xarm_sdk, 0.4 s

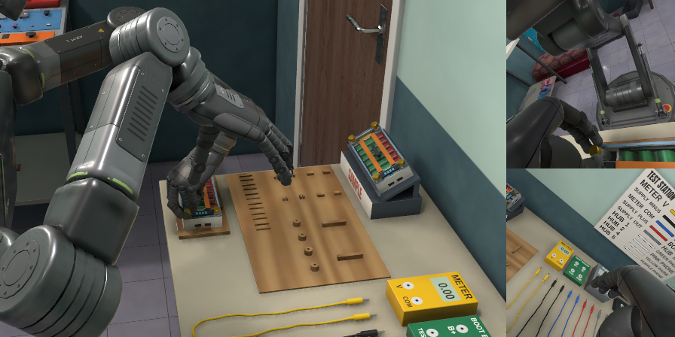R 435 -230 357, 0 0 -100, 100 0 0, 96, tips 15 -12 123, 21 106 124, 4 106 125, -13 107 122, -28 104 102. L 397 142 51, 0 0 -100, 90 44 0, 6, tips 15 -37 124, 24 -58 125, 6 -58 126, -10 -43 56, -22 -41 51. Base. Camera 300 -1028 856, 16 84 -52, 98 -19 0
right.set_servo_cartesian([435.3, -230.0, 357.2, 180.0, -0.1, 90.0])
right.set_gripper_position(850)
right.move_thumb(15.0, -12.0, 123.1)
right.move_index(21.1, 105.6, 124.2)
right.move_middle(4.0, 106.2, 125.3)
right.move_ring(-12.5, 106.7, 121.6)
right.move_little(-28.1, 104.4, 102.2)
left.set_servo_cartesian([397.5, 142.1, 50.9, -179.8, 0.2, 116.2])
left.set_gripper_position(57)
left.move_thumb(14.8, -36.7, 123.7)
left.move_index(23.8, -58.1, 125.0)
left.move_middle(6.2, -58.1, 125.7)
left.move_ring(-10.3, -43.0, 55.9)
left.move_little(-21.8, -41.4, 51.3)
base.move(0.0, 0.0, 0.0)

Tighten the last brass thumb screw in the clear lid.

right.set_servo_cartesian([434.6, -230.1, 357.3, 180.0, -0.1, 90.0])
left.set_servo_cartesian([397.1, 140.3, 51.0, -179.9, 0.0, 67.2])
left.set_gripper_position(0)
left.move_thumb(15.2, -45.0, 121.2)
left.move_index(23.0, -53.4, 124.0)
left.move_middle(6.5, -53.9, 123.3)
left.move_ring(-10.5, -43.3, 55.4)
left.move_little(-21.8, -41.4, 50.3)
